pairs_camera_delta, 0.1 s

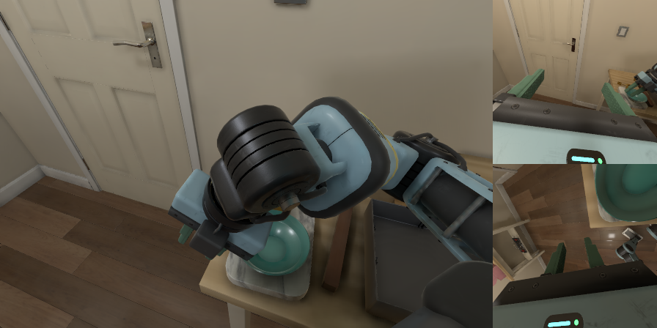R -69 116 356, -41 57 71, 85 53 6, 36. L -432 83 72, 13 -57 81, 98 19 -2, 110. Base. Head -26 41. Camera 446, 0 -76 -65

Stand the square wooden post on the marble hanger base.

R: position x=+45 y=-21 z=+21 rotation rx=-1.0 ry=+1.7 rz=-1.2 grip=+6 | L: position x=+0 y=+0 z=+0 | base forward=+0 left=+0 turn_left=+0.0
